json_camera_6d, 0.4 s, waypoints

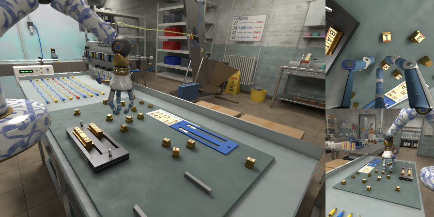R -179 6 734, -10 94 32, 60 -21 78, 29, tips 0 -23 147, 20 11 146, -20 11 147. Base. Camera 346, 4 -93 -35
{"arm": {"position": [-0.179, 0.006, 0.734], "rotation": [-0.796, -0.268, 0.543, 0.598, -0.206, 0.775], "gripper": 0.029, "thumb": [0.000, -0.023, 0.147], "index": [0.020, 0.011, 0.146], "middle": [-0.020, 0.011, 0.147]}, "base": [0.000, 0.000, 0.000]}

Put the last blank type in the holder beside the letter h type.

{"arm": {"position": [-0.151, -0.024, 0.833], "rotation": [-0.983, -0.154, 0.101, 0.142, -0.291, 0.946], "gripper": 0.029, "thumb": [0.000, -0.022, 0.147], "index": [0.020, 0.012, 0.146], "middle": [-0.019, 0.011, 0.146]}, "base": [0.000, 0.000, 0.000]}
